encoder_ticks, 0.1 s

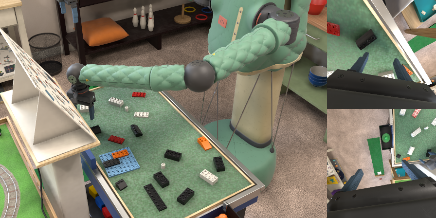R joints 105 59 -86 98 -81 105 -140, 774 -411 370, 0 0 -100, 0 100 0, 110. L joints 91 12 -101 69 94 -80 -90, 914 -82 70, -1 0 -100, 54 -84 -1, 70. Torso joints 561. Base. Camera 1488 1255 1198, -48 -63 -61, -80 60 1
3239,2720,1067,3158,1131,3241,454,110,3079,2180,903,2836,3118,1134,1023,70,561,0,0,2048

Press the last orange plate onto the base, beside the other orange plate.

3237,2721,1066,3160,1129,3239,454,110,3070,2121,907,2781,3117,1136,937,70,564,0,0,2048
